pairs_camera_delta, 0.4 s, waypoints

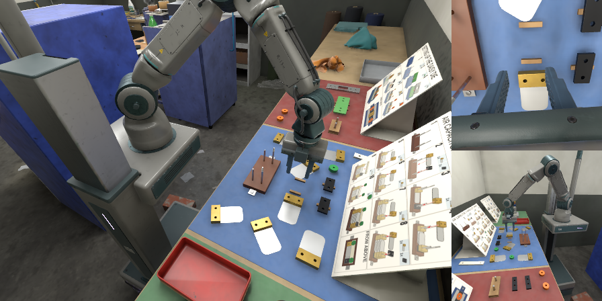R 220 64 668, 5 76 65, 90 26 -36, 44. Base. Camera 588, -5 -75 -66

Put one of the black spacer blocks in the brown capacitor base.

position x=+74 y=+73 z=-29 rotation rx=+0.3 ry=+2.7 rz=+1.5 | base forward=+0 left=+0 turn_left=+0.0
